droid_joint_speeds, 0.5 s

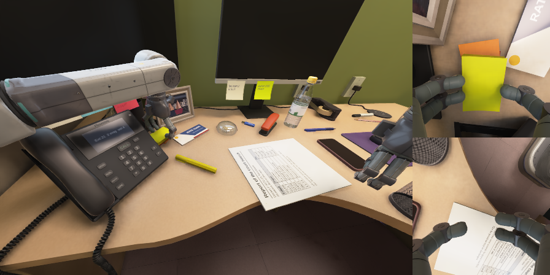R joints 127 82 -71 103 -82 115 78, 540 -430 86, 1 0 -100, -57 82 0, 35, tips 0 -27 130, 12 25 130, -12 25 131. L joints 134 17 -96 69 100 -95 106, 809 105 27, 5 6 -100, -58 -81 -8, 45, tips 0 33 130, 12 -29 131, -12 -28 131. Torso joints 24. Head -6 8. Camera 366 -12 341, 79 -11 -60, -9 -99 5

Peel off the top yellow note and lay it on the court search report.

[0.00, 0.00, 0.00, 0.00, 0.00, 0.00, 0.00, 0.72, 0.000, 0.000, 0.000, 0.000, 0.000, 0.000, 0.000, 0.000, 0.000, -0.03, -0.03, 0.02, -0.10, 0.04, -0.04, -0.06, 0.76, 0.000, -0.016, -0.009, 0.000, 0.014, -0.007, 0.000, 0.013, -0.006, 0.000, 0.00, 0.00]
